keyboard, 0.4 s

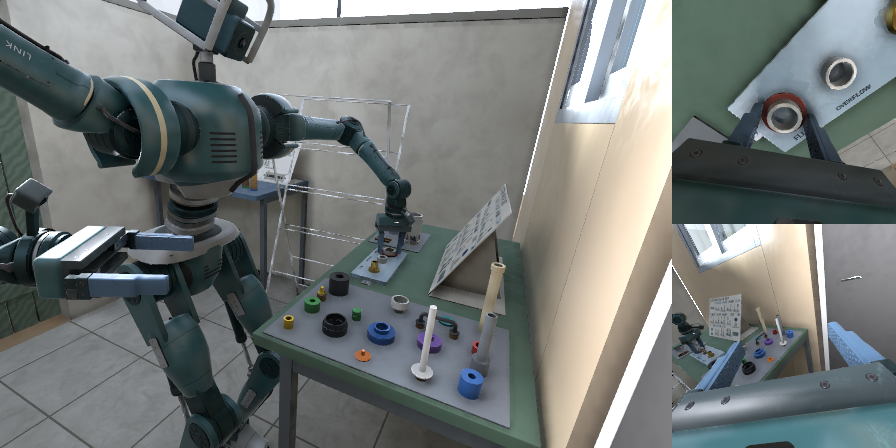R -193 194 394, 99 4 16, 16 0 -99, 110. L 209 432 1066, -2 100 1, -99 -2 -14, 55. Base. Camera 458, 2 31 95, 100 -7 0

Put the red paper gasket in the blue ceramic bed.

L> f2 x10
